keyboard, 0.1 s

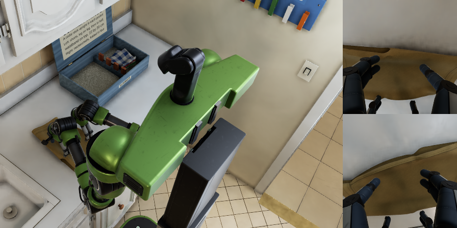R -217 1482 1056, 2 100 -2, 75 -3 -66, 86, tips 0 -52 146, 12 51 147, -12 51 147. L -301 1480 956, 2 100 -2, -77 3 64, 85, tips 0 52 145, 12 -50 147, -12 -51 147. Base. Camera 1539, 12 77 63, 99 -15 0

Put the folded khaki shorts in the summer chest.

R> thumb 0 -1 -1
